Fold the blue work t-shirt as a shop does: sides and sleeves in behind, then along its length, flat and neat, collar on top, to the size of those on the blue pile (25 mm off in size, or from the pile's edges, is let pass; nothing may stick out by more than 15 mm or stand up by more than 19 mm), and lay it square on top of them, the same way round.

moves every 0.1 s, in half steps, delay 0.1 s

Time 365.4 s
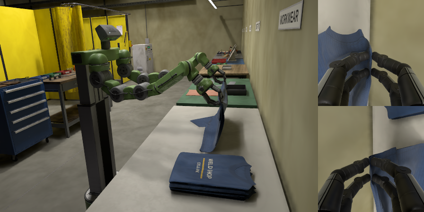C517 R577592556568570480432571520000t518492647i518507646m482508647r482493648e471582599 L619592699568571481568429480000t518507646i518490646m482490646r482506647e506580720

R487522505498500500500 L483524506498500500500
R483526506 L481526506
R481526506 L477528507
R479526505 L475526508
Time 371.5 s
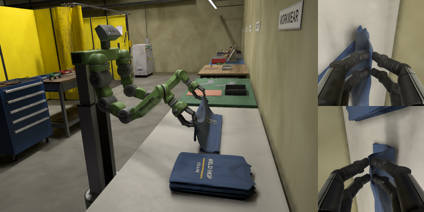C517 R542625566568571480432571520000t518492647i518507646m482508647r482493648e444621610 L581625710568570480567429480000t518507646i518490646m482490646r482506647e475622726

R471528508 L471530508
R475524508 L475524508
R481518506 L483516506
R487512505 L489510505
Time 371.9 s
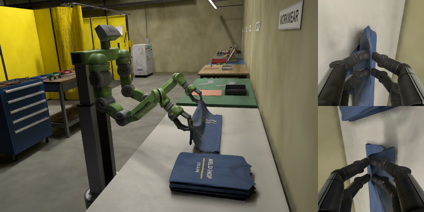C517 R537631567568571480432571520000t518492647i518507646m482508647r482493648e438626613 L576631712568570480568429480000t518507646i518490646m482490646r482506647e468627727

L494504501
hold
R498498500
hold
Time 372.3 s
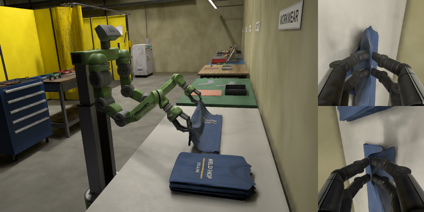C517 R536632568568571480432571520000t518492647i518507646m482508647r482493648e436627614 L575632712568570480568429480000t518507646i518490646m482490646r482506647e467628727

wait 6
R496498501 L496500501
R492500502 L492500502
R486502503 L489502505
R480502504 L483502506
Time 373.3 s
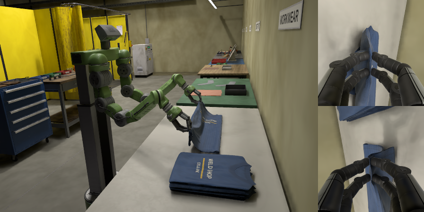C517 R535632568568571480432570520000t518492647i518507646m482508647r482493648e436628614 L575632712568570480568429480000t518507646i518490646m482490646r482506647e466628727

R475504508 L479504507
R469508509 L475506508
R465510510500498500500 L471510508
R463510510 L467512509
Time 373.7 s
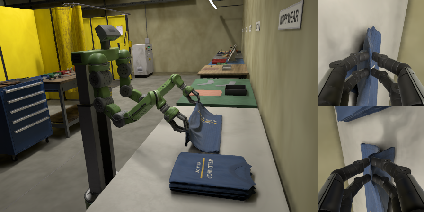C517 R531633569568571480432571520000t518492647i518507646m482508647r482493648e432630616 L571633713568570480567429480000t518507646i518490646m482490646r482506647e463630728

R459512511 L463514510
R455516512 L460516513498500502500
R454518512 L458518513
R454520512500500502500 L456520514500500502500
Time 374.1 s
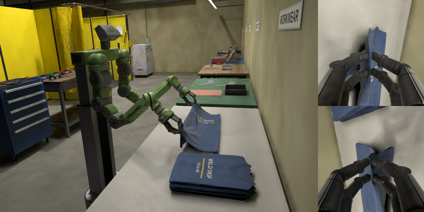C517 R523636572568571481432571520000t518492647i518507646m482508647r482493648e425633619 L564636715568571480568429480000t518507646i518490646m482490646r482506647e456633729

R454522512501500504500 L454522514503500503500
R454524512501500506500 L454522514503500505500
R455524512502500508500 L455522512502500508500
R456524514502500510500 L455526512502500510500
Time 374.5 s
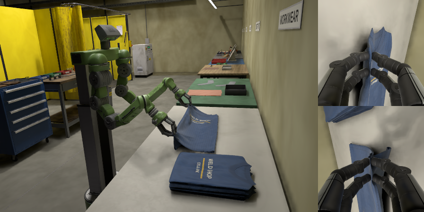C517 R513641574566572481430569520000t518492647i518507646m482508647r482493648e417636623 L554641718566572481570431480000t518507646i518490646m482490646r482506647e447636729

R457526511502500510500 L458526513502500510500
R459526511504500509500 L458526513502500510500
R463526510504500509500 L461526511503500512500
R466524512503500512500 L463526510503500512500
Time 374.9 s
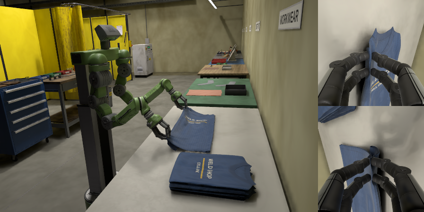C517 R504647577561577482426564521000t518492647i518507646m482508647r482493648e411637627 L545647721561577482574436479000t518506646i518490646m482490646r482506647e440637730

R467524509503500512500 L467522509504500509500
R467522509504500509500 L469522509504500509500
R471520506504500509500 L471520508502500510500
R473520508502500510500 L473518508502500510500
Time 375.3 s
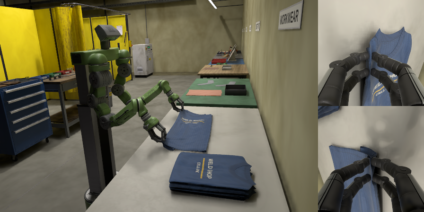C517 R497652579555582484421558523000t518492647i518507646m482508647r482493648e408637629 L538652723555582484579442477000t518506646i518490646m482490646r482506647e436637729

R479516507502500508500 L479516507502500510500
R481514506502500508500 L481514506502502508500
R484510503501500506500 L483512506503500505500
R487508505501500504500 L486508503501500504500
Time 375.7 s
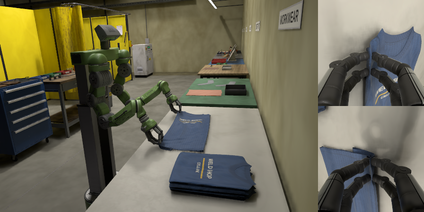C517 R492656580550585485418552524000t518492647i518507646m482508647r482493648e406637631 L533656724550585485582448476000t518506646i518490646m482490646r482506647e434637729

R490504502501500504500 L490504502501500504500
R494502501 L494502501
R496500501 L498502500
hold
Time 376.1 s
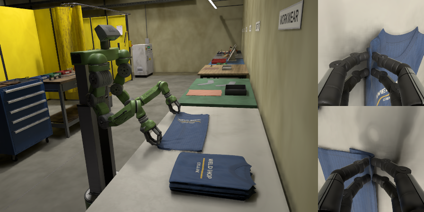C517 R490658581548587486417550524000t518492647i518507646m482508647r482493648e405637631 L531658725548587486583450476000t518506646i518490646m482490646r482506647e433637729

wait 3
Rt501521488i500472483m500470481r500531480 Lt500482489i500529483m500529483r500471481
Rt501503495i500492494m500490492r500510492 Lt500499496i500509494m500509493r500492493
Rt501485499i500515500m500513499r500486498 Lt500517500i500487500m500488499r500516499
Rt501480500i500522502m500520500r500478500 Lt500521501i500480501m500481500r500523500
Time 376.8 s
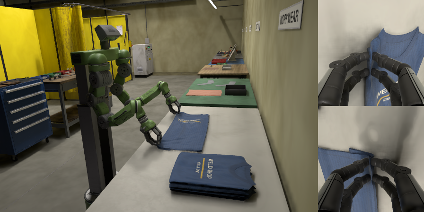C517 R490658581548587486417550524000t518491647i518507645m482509647r482493647e405637631 L531658725548587486583450476001t518508646i518491646m482490646r482506646e433637729

Rt500479501i500526503m500524502r500475501 Lt501522502i500476502m500478502r500526502
Rt500490501i500515502m500515501r500485501 Lt500511501i500486501m500486502r500515501
Ri500505500m500505500r500495500 Lt500503500i500495500m500495501r500505500
Rt500501500 Lt500499500
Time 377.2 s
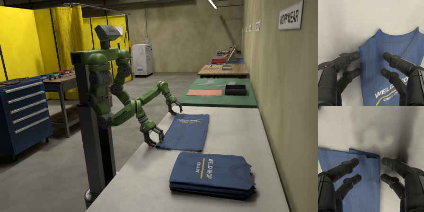C517 R490658581548587486417550524044t519470647i518529647m482529647r482470647e405637631 L531658725548587486583450476044t518530647i518470646m482471646r482530647e433637729

Rt500501500 L496498501i500501500m500501500r500499500
R496500501i500499500r500501500 L494498501
R492498502 L493498504
R489498505 L489498505
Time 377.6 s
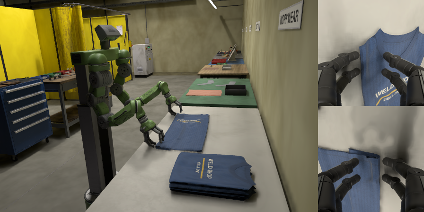C517 R490658581548587486417550524043t519471647i518529647m482530647r482470647e405637631 L531658725548587486583450476043t518529647i518470646m482470647r482530646e432637729

R487496505 L486496503
R484494503 L484494503
R482494504 L483494506
R481494506 L483494506
